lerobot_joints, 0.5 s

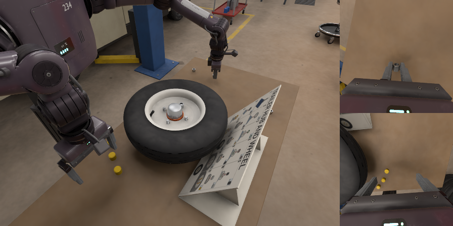R joints 133 66 -134 136 -76 10 -11, 338 -259 222, -1 1 -100, -25 -97 0, 110. L joints 82 48 -113 53 -63 2 -74, 552 499 45, 3 18 -98, 13 -98 -18, 21. Torso joints 785. Base. Camera 624 -442 664, -25 66 -71, 95 32 -4
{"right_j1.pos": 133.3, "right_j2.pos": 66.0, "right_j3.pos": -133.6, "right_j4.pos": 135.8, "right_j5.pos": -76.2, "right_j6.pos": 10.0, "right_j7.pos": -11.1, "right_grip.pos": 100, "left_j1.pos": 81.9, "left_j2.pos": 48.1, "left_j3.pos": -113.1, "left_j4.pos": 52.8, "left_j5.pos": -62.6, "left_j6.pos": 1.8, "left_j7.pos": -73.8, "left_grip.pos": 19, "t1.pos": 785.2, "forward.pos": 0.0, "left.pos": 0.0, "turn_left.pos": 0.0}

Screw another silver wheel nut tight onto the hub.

{"right_j1.pos": 133.4, "right_j2.pos": 65.9, "right_j3.pos": -133.5, "right_j4.pos": 135.7, "right_j5.pos": -76.2, "right_j6.pos": 10.2, "right_j7.pos": -11.1, "right_grip.pos": 100, "left_j1.pos": 79.5, "left_j2.pos": 56.9, "left_j3.pos": -112.4, "left_j4.pos": 76.3, "left_j5.pos": -53.5, "left_j6.pos": -33.3, "left_j7.pos": -38.5, "left_grip.pos": 9, "t1.pos": 784.2, "forward.pos": 0.0, "left.pos": -0.1, "turn_left.pos": 0.0}
